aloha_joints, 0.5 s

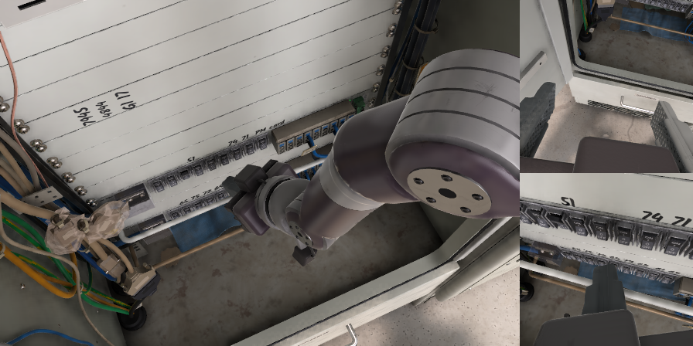R joints 21 50 41 78 18 -33 -4, 535 -407 804, 58 -40 -71, -58 -82 -1, 0. L joints -5 22 39 115 -52 -46 2, 431 30 934, 45 -61 -65, -82 -57 -4, 94. Torso joints 732. Camera 426 -113 1522, 9 -41 -91, -99 -12 -5
[-0.085, 0.387, 0.681, 1.999, -0.901, -0.810, 0.028, 1.00, 0.359, 0.864, 0.711, 1.359, 0.316, -0.577, -0.074, 0.00, 0.732]

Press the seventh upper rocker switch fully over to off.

[-0.086, 0.388, 0.680, 1.998, -0.901, -0.810, 0.028, 1.00, 0.443, 0.847, 0.733, 1.373, 0.208, -0.588, -0.040, 0.00, 0.732]
